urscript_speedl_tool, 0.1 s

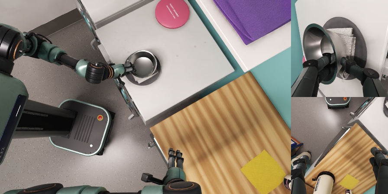R 69 612 -133, 0 100 0, 27 0 96, 126, tips 0 -75 146, 12 74 147, -12 74 147. L -73 955 311, 60 74 30, -67 67 -33, 0, tips 0 9 144, 12 -7 146, -12 -7 146. Camera 1023, 0 98 18, 100 0 0

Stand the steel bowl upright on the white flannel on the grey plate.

speedl(in_tool([0.000, 0.000, 0.000, 0.00, 0.00, 0.00]), a=5) # right
rq_move(0) # right
set_thumb([0.000, 0.000, 0.000]) # right
set_index([0.000, 0.000, 0.000]) # right
set_middle([0.000, 0.000, 0.000]) # right
speedl(in_tool([0.000, 0.000, 0.000, 0.00, 0.00, 0.00]), a=5) # left
rq_move(252) # left
set_thumb([0.000, 0.014, 0.002]) # left
set_index([0.000, -0.014, 0.001]) # left
set_middle([0.000, -0.014, 0.001]) # left
